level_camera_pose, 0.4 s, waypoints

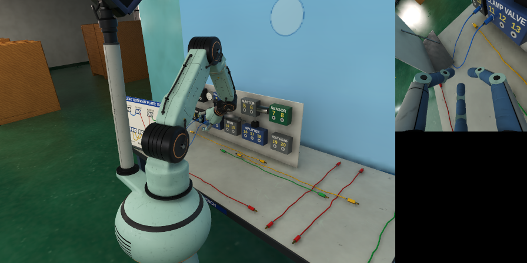R -5 560 1328, -52 66 54, 69 70 -20, 30, tips 0 -23 146, 20 11 147, -20 11 147. Base. Camera 738, -3 41 91, 100 7 0
R499640582448566554569570480030t500500500i500500500m500500500 B500500500

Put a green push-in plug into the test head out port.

Ri499500500m500501500 B507444499
